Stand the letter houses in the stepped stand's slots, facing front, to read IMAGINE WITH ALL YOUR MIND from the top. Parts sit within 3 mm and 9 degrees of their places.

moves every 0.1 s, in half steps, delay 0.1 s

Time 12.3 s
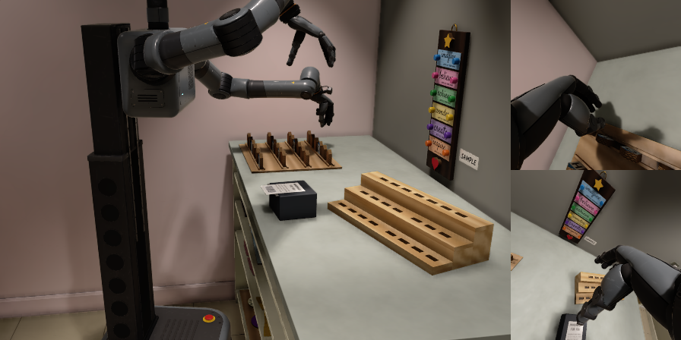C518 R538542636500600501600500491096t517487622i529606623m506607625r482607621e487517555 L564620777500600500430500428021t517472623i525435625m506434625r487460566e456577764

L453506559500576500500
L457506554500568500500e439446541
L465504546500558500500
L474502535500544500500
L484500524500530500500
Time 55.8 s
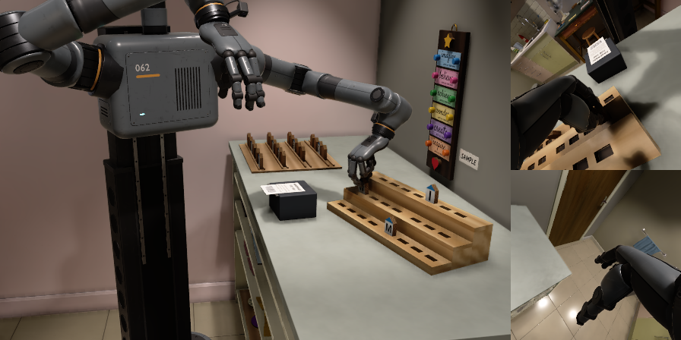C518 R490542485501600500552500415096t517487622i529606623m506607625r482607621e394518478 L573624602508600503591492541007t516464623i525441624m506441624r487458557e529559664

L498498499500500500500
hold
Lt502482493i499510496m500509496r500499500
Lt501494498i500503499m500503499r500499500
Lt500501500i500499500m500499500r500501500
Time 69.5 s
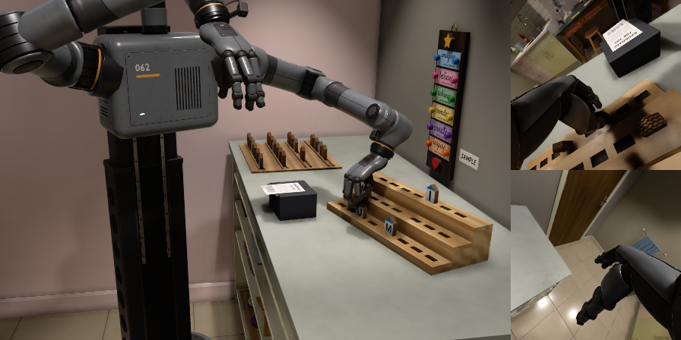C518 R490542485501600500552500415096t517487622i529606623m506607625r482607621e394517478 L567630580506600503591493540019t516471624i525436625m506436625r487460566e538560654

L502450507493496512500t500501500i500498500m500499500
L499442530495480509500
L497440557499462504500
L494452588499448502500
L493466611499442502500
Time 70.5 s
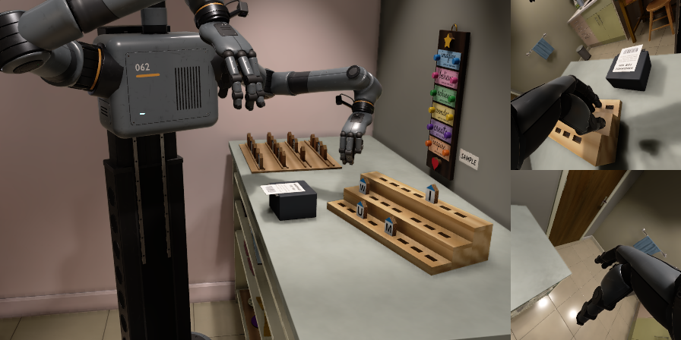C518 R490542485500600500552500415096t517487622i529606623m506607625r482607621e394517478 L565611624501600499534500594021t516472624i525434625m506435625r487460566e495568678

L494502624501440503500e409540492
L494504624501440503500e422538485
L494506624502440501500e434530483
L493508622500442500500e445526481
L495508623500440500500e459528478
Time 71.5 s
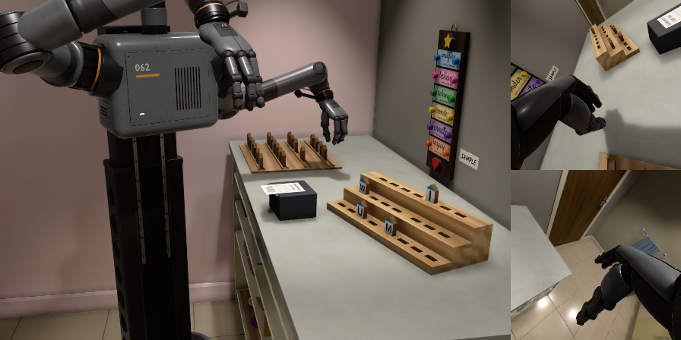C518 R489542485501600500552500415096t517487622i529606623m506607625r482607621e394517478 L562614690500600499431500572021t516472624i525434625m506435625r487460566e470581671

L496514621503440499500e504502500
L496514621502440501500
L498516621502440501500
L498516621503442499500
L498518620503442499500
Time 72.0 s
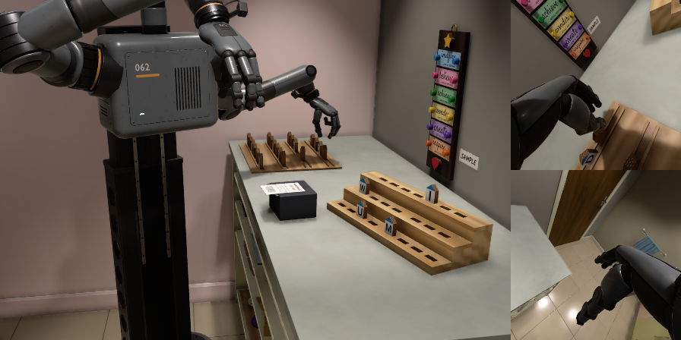C518 R489542485501600500552500415096t517487622i529606623m506607625r482607621e394517478 L560618723500600499403500524021t516472624i525434625m506435625r487460566e473579673

L499518607503446499500
L499516590503456499500
L500512566502468501500
L502508546502476501500
L504504523
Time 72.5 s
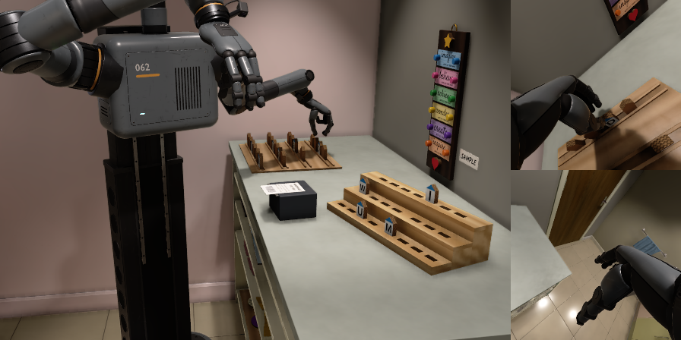C518 R490542485501600500552500415096t517487622i529606623m506607625r482607621e394517478 L559622745500600499401499487021t516472624i525434625m506435625r487460566e480576675

L504500506503496499500
L502500501
hold
hold
Le496492505
Le483476515
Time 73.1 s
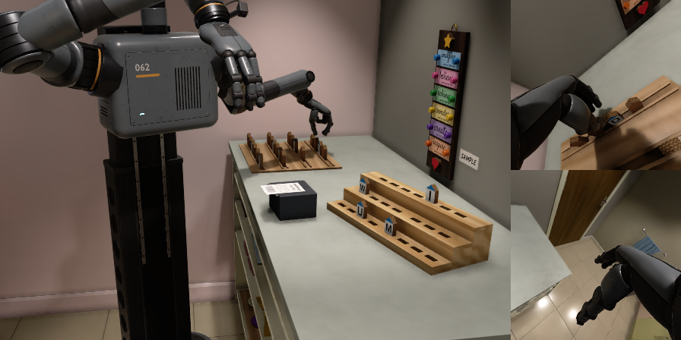C518 R489542485501600500552500415096t517487622i529606623m506607625r482607621e394517478 L559622746500600500401500485021t516472624i525434625m506435625r487460566e480575676

Le475464520
L500498500e477458521
L501498498e481456521
Le488470515
hold
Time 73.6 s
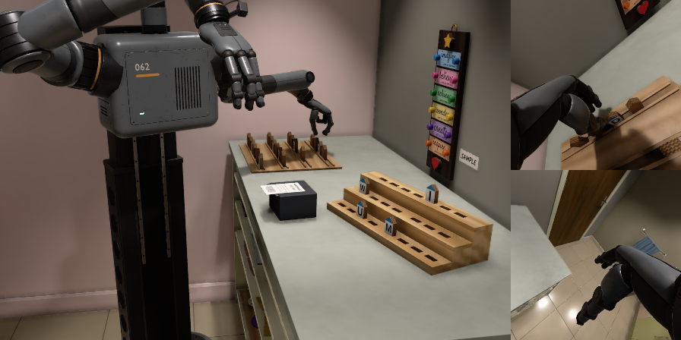C518 R489542485501600500552500415096t517487622i529606623m506607625r482607621e394517478 L559622746500600501401500485021t516472624i525434625m506435625r487460566e475565681

hold
hold
hold
L500518494498500499500e504520491
L501536486e507538483
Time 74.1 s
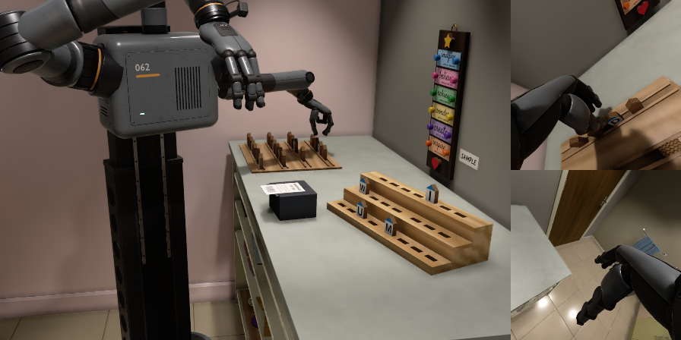C518 R489542485501600500552500415096t517487622i529606623m506607625r482607621e394517478 L559623746500600500401500485021t516472624i525434625m506435625r487460566e475567680

L502546484e509544478
L502542488500498500500t500495500i500504500m500503500e511540478
L501534492t500492500i499506500m500506500e508526484
L499522497
L498510499t500493500i499506500m500506500
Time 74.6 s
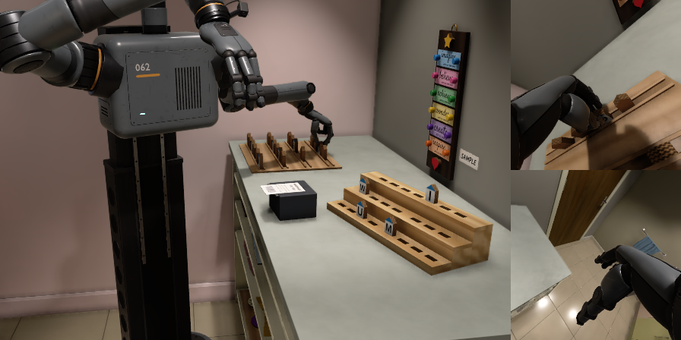C518 R490542485501600500552500415096t517487622i529606623m506607625r482607621e394517478 L560633743500600499401500484010t516466624i525439625m506440625r487460566e477575676

Lt500498499i499506499m500501499
Lt501493498i500503499m500503499
Lt502483494i499507497m500507496r500500498
Lt504473490i499511496m500511495r500500497
L500498500t504472488i499513495m500513494
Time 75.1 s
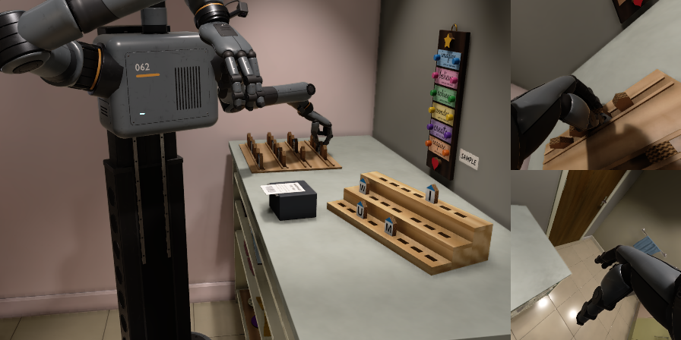C518 R490542485501600500552500415096t517487622i529606623m506607625r482607621e394517478 L560633743500600499401500484007t516464624i525441625m506441624r487460565e477575676

L500482500r500500497
L501462498i499514495r500500497
L505438493e494502500
L512422485500498500500r500500497e497506497
L524414471e502510494
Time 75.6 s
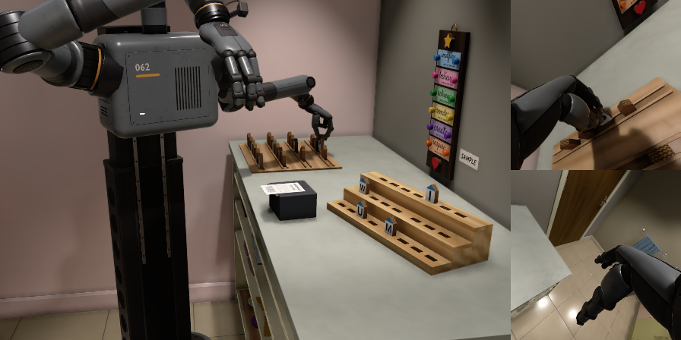C518 R489542485501600500552500415096t517487622i529606623m506607625r482607621e394517478 L561622741500600499401500484007t516463624i525440625m506440625r487460561e476575676

L534412457500496500500e503506497
L543420444t503475489r500499498e504502500
L550432433499496502500
L553444424
L555452419500498500500i499514494r500499498
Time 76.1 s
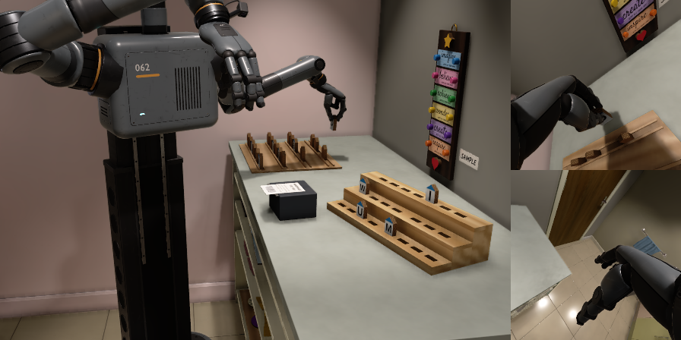C518 R489542485501600500552500415096t517487622i529606623m506607625r482607621e394517478 L573602726500600500402500480007t516464623i525440625m506440625r487459558e477575675

L557458415500496500500
L556466412
L553472409498498499500
L550476406498498499500
L546480404500496500500
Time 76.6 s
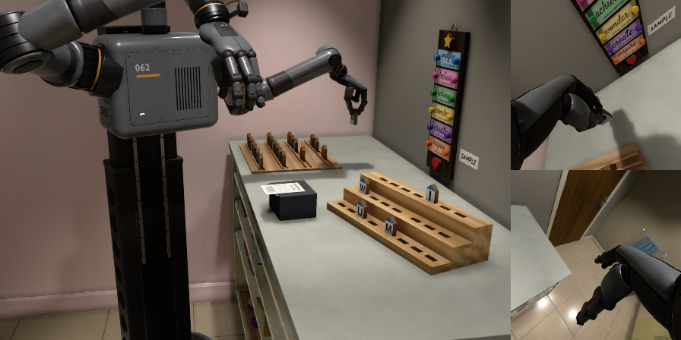C518 R490542485501600500552500415096t517487622i529606623m506607625r482607621e394517478 L587593702500600499403500478007t516464623i525441625m506441625r486458556e484577674

L543482401500496500500
L540488398
L535490398498498499500
L532494396498496499500
L528496395500496500500
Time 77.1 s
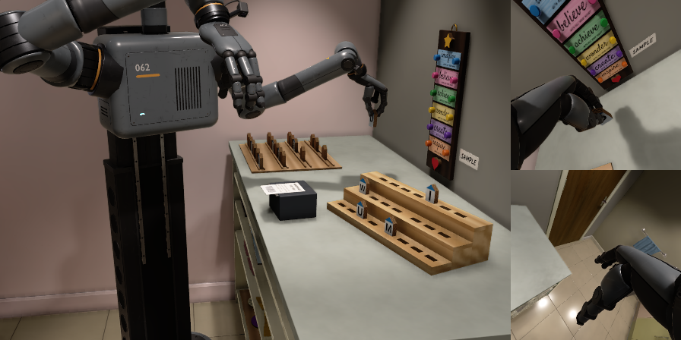C518 R490542485501600500552500415096t517487622i529606623m506607625r482607621e394517478 L598590675500600499403500474007t516464623i525441625m506441625r486458556e493580671

L522498393500496500500
L519500391
L516504393500498500500e534498490
L512506391500498500500e535492492
L508508391498496499500e538498485
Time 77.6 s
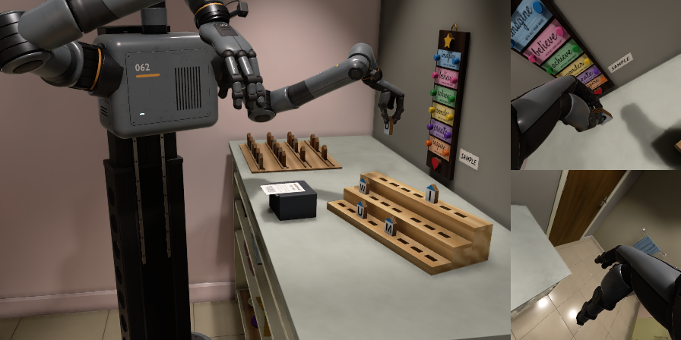C518 R490542485501600500552500415096t517487622i529606623m506607625r482607621e394517478 L603590646500600500404500472007t516464623i525441625m506441625r486458556e503581668

L504510392498496499500
L502510391500496500500
L497512392
L495514393500498500500
L495514393e547502467
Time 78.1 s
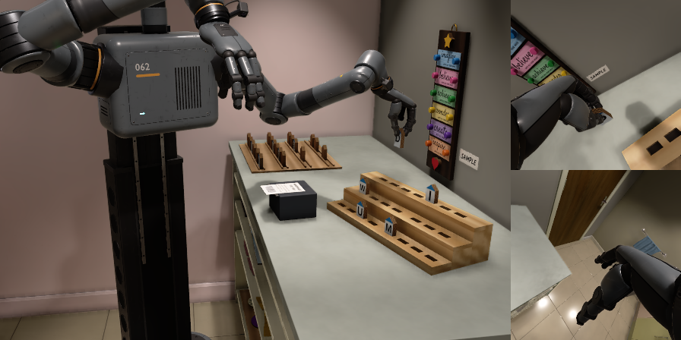C518 R490542485501600500552500415096t517487622i529606623m506607625r482607621e394517478 L603594613500600500405500468007t516464623i525441625m506441625r486458556e514583660

L493516392497496501500e549502461
L490518393e550504455
L488520392500496500500t505474490r500499500e547506450
L488522394e545506445
L488522394500498500500e541506439
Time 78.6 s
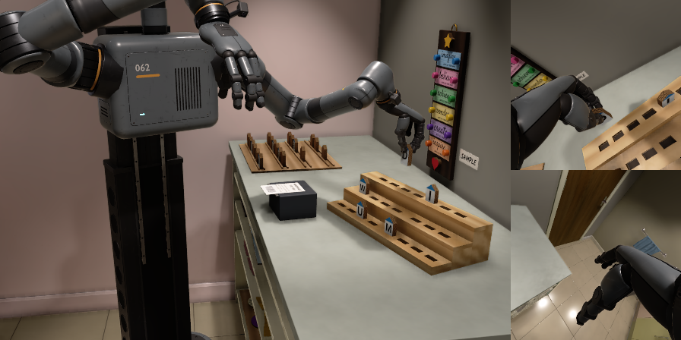C518 R490542485501600500552500415096t517487622i529606623m506607625r482607621e394517478 L601599587501600500406501465007t516464624i525441625m506441625r486457556e527584648

L486522394497498501500e537508433
L487524396497496501500e535508428
L488528394
L488530394500498500500
L489530395498496499500
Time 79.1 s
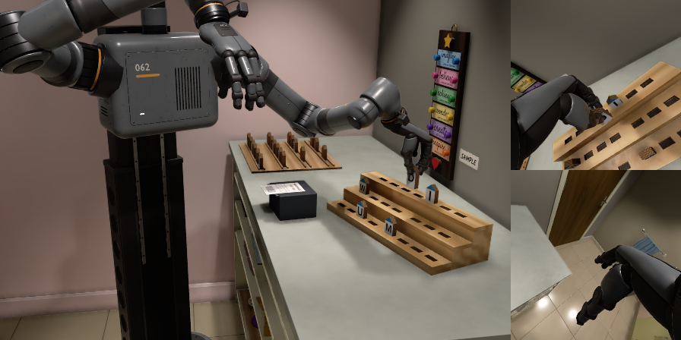C518 R490542485501600500552500415096t517487622i529606623m506607625r482607621e394517478 L597606559500600500407500462007t517464624i525441625m506441625r486457556e536586627

L491532396
L492534398498498499500
L494538399500498496500
L496538400500496489500
L499536409499496487500
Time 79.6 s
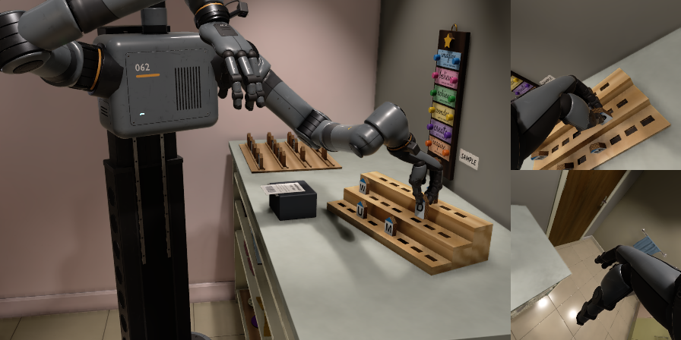C518 R490542485501600500552500415096t517487622i529606623m506607625r482607621e394517478 L596615531504600500409504459007t517464624i525441625m506441625r486457556e538587603

L501532425499498487500
L502526445501500487500
L503518465499500491500
L503510482498500495500
hold
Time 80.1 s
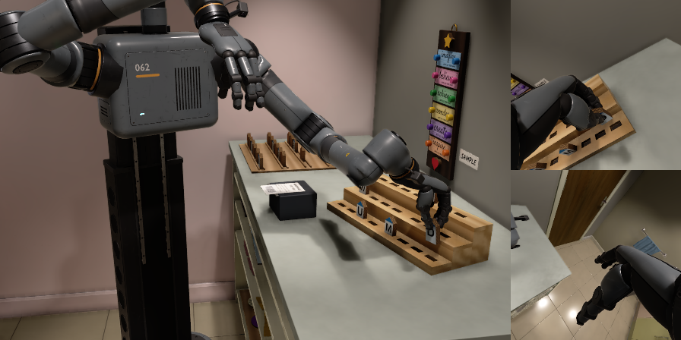C518 R489542485501600500552500415096t517487622i529606623m506607625r482607621e394517478 L597621518513599501410512458007t517464624i525441625m506441625r486457556e536587591

L500502500
hold
L500500500
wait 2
L496522499503500486500
L491542496505502472500
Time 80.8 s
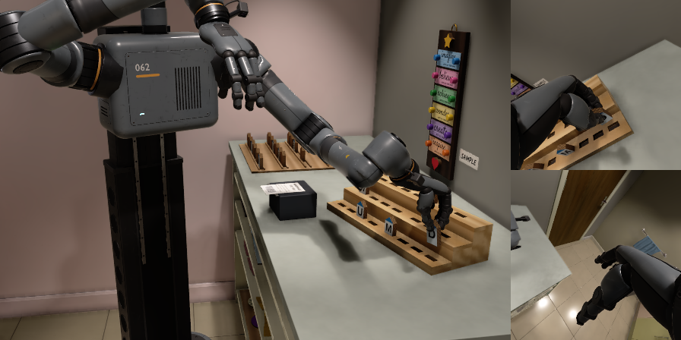C518 R490542485501600500552500415096t517487622i529606623m506607625r482607621e394517478 L597622517514599500410513458007t517464624i525441625m506441625r486457556e536587591

L485546494504500467500
L484534496503498471500t503474489
L482522502501498481500
L485512505
L488506504499502502500
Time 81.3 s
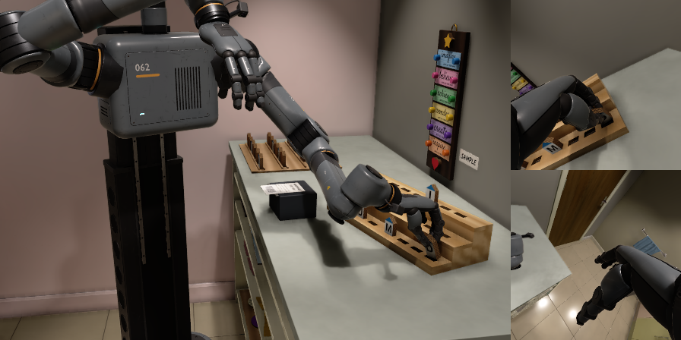C518 R489542485501600500552500415096t517487622i529606623m506607625r482607621e394517478 L594631517537593504416535459007t516464624i525441625m506441625r486457556e532591592

L495506502501502509500
L508504501503502520500
L517504500505502532500
L520504499504502534500
L518504498502500527500
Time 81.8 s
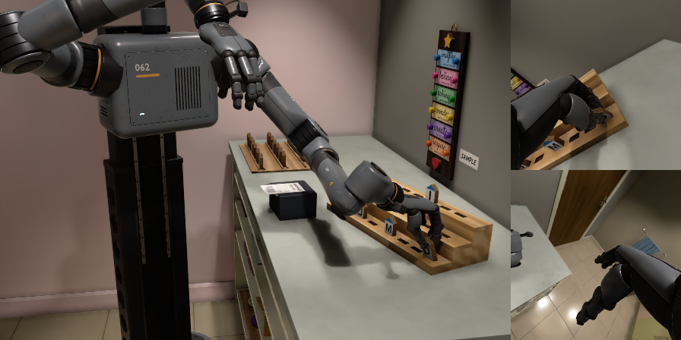C518 R489542485501600500552500415096t517487622i529606623m506607625r482607621e394517478 L595632517521598505411521460007t516464624i525441624m506441625r486457556e533589590

L511502500501500513500
L503498499500500504500
L500498500
hold
hold
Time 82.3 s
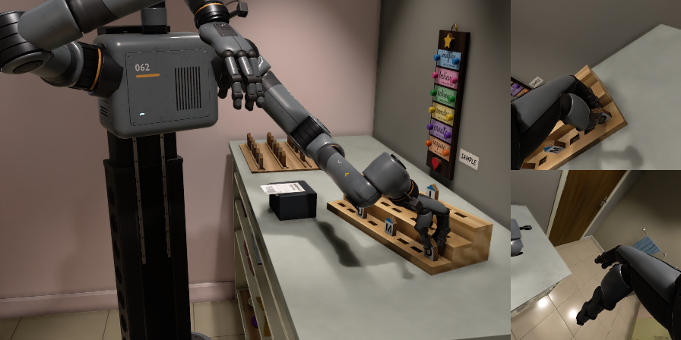C518 R489542485501600500552500415096t517487622i529606623m506607625r482607621e394517478 L596633517511599506409513460007t516464624i525441624m506441625r486457556e534588589

hold
L501500503
hold
hold
hold
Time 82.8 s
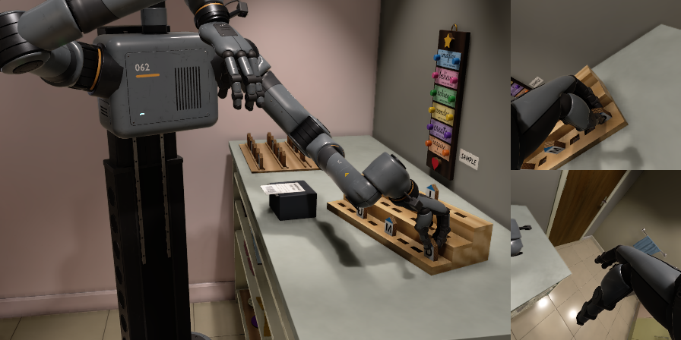C518 R489542485501600500552500415096t517487622i529606623m506607625r482607621e394517478 L596633517511599505409513461007t516464624i525441625m506441625r486457556e534588589

Lt502487496i499507498m500507497
Lt499500500i500501500m500501500
Lt500501500i500499500m500499500
Lt500501500i500498500m500498500
Lt500501499m500498499
Lt500502500i500497500m500497500
Lt500506500i500496500m500496500r500502504
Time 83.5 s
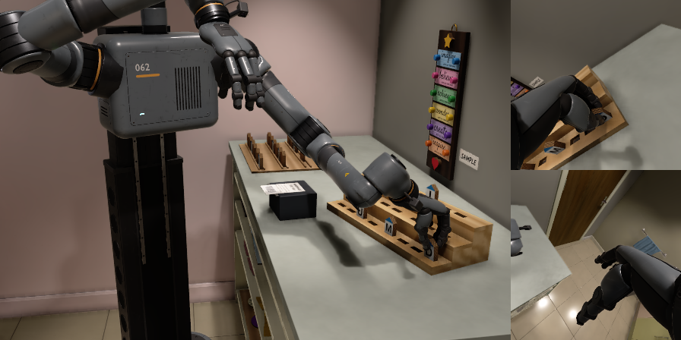C518 R490542485501600500552500415096t517487622i529606623m506607625r482607621e394517478 L597633517511599506409513461013t516467624i525438625m506438625r486457556e534588589

Lt501505500m500497500r500503506
Lt501503500i500499500m500499500r500503507
Lr500501506
Lr500500504
Lr500500503
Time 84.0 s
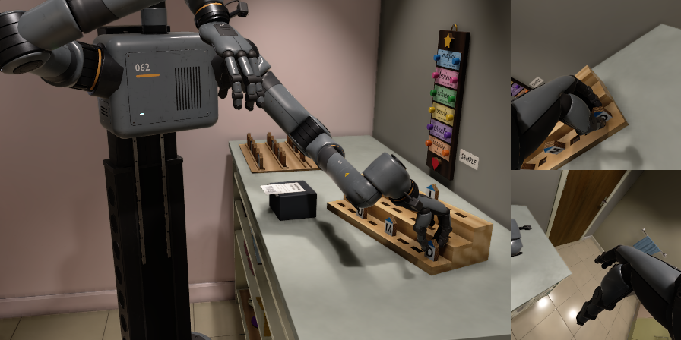C518 R490542485501600500552500415096t517487622i529606623m506607625r482607621e394517478 L597633517511599506409513461020t517471624i525435625m506435625r487460565e534588589

L498498499
L498496499r500500501
L498490499
L500480500499500504500
L502468501495500509500
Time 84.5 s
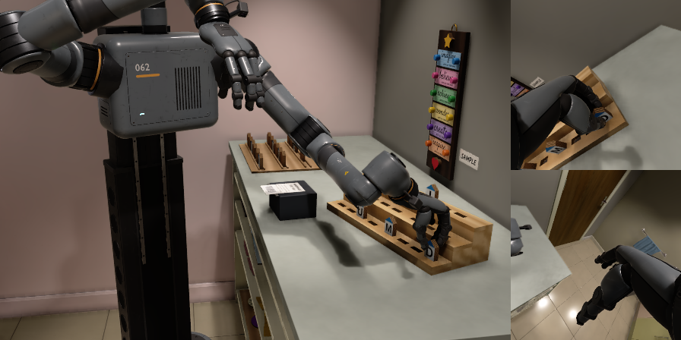C518 R490542485501600500552500415096t517487622i529606623m506607625r482607621e394517478 L596631517511599505409512461020t517471624i525435625m506435625r487460567e534588589

L503454503491500518500
L500450522491500518500t500501500i500499500m500499500
L496454550496502509500e515500551
L489468577499504504500e510510579
L484476595e500514594
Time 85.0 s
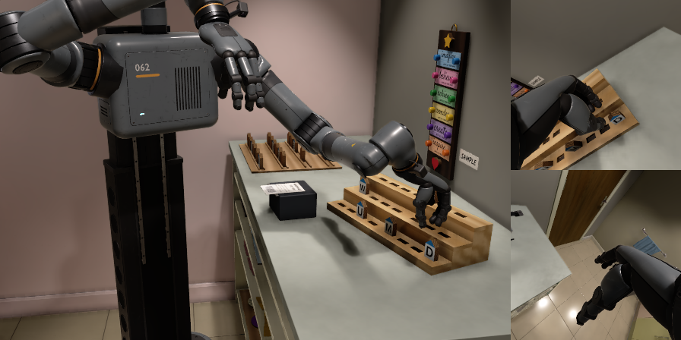C518 R489542485501600500552500415096t517487622i529606623m506607625r482607621e394517478 L595619526500600499408500462021t517472624i525435625m506435625r487460567e537588599

L483482605500502500500
L484486607502504501500
L483490609502504501500
L482490607
L482492607502502501500e469494602
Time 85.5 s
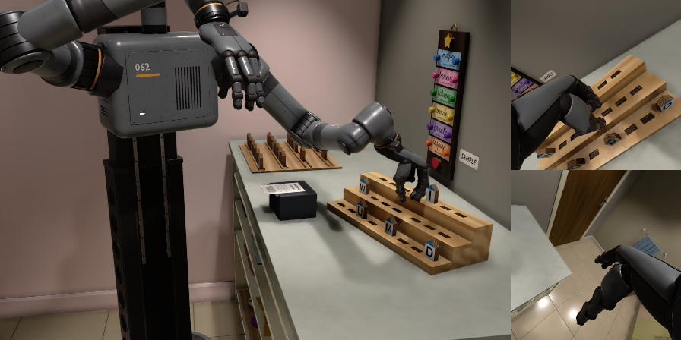C518 R490542485501600500552500415096t517487622i529606623m506607625r482607621e394517478 L590616555500600499407500464021t517472624i525434625m506434625r487460567e532591627

L482494607502504501500e465488602
L484494607500504500500
L484494607500504500500
L482496607
L482498607502502501500
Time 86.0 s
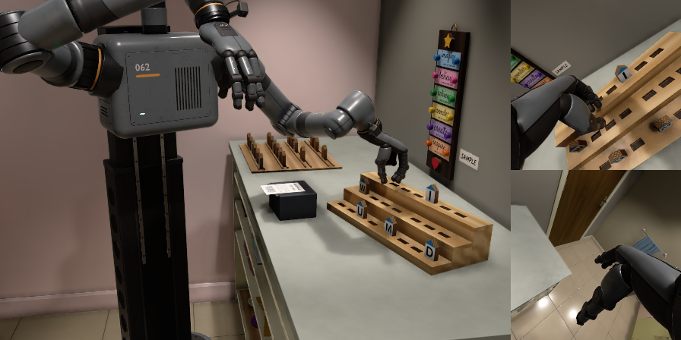C518 R490542485501600500552500415096t517487622i529606623m506607625r482607621e394517478 L586614583500600499405500468021t517472624i525434625m506434625r487460567e518588653

L482498607502504501500e426472579
L484498607503504499500e420468574
L484498607e413470563
L482498607500502500500e409470552
L482500607500504500500e407466545
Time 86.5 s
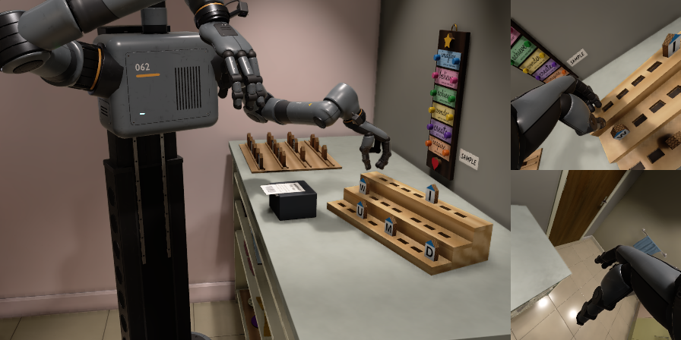C518 R490542485501600500552500415096t517487622i529606623m506607625r482607621e394517478 L581613612500600499404500471021t517472624i525434625m506434625r487460567e495580671

L482500607502504501500e404482527
L484500607502504501500e403512496
L484502607500504500500e403534473
L482504607e415540460
L482504607503502499500e433522469
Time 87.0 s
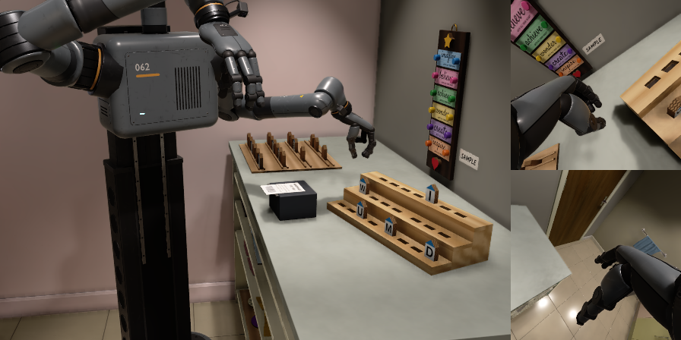C518 R489542485501600500552500415096t517487622i529606623m506607625r482607621e394517478 L576613641500600499403500474021t517472624i525434625m506434625r487460567e470583669

L482506607503504499500e445492493
L484506607502504501500
L484504607500504500500
L484504607500504500500e471482502
L482506607e480500490
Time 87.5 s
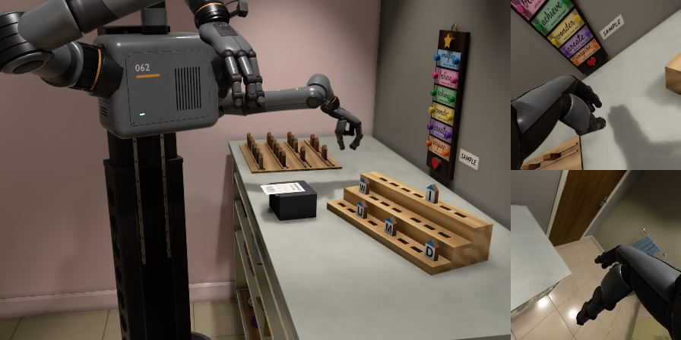C518 R489542486501600500552500415096t517487622i529606623m506607625r482607621e394517478 L571615670500600500402500478021t517472624i525434625m506434625r487460567e458578670

L483508605500502500500e491514486
L482510607500504500500e501520486
L482510607502504501500e509514493
L483510605502504501500e511498504
L485512606e521502506
